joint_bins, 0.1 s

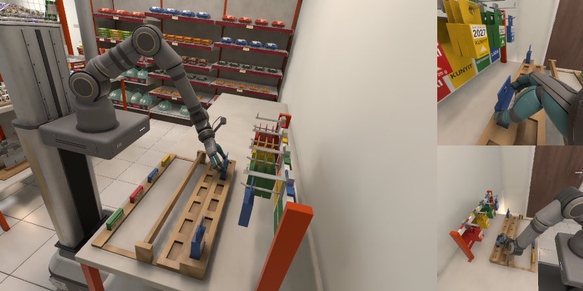R joints -14 45 4 106 86 -50 22, 571 13 877, 70 0 -71, 0 -100 0, 48, tips 12 9 105, 18 70 106, 3 70 105. Torso joints 574. Base. Camera 650 -632 1313, -15 86 -48, 97 23 11

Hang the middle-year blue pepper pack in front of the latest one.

128 128 128 128 128 128 128 99 128 135 127 128 124 127 128 126 127 128 128 128 128
